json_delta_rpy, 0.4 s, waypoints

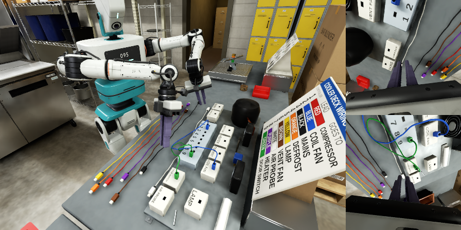R 610 -152 162, 22 -35 -91, 94 -18 30, 13. L 485 257 125, -3 41 -91, -69 -66 -28, 13. Base. Camera 971 -449 599, -60 58 -55, 71 71 -3

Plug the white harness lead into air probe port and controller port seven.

{"right": {"position": {"x": 10.3, "y": -42.9, "z": -69.9}, "rotation": {"roll": -17.6, "pitch": 12.5, "yaw": 13.2}}, "left": {"position": {"x": -13.7, "y": 50.7, "z": -44.7}, "rotation": {"roll": 8.3, "pitch": 19.7, "yaw": -13.8}}}
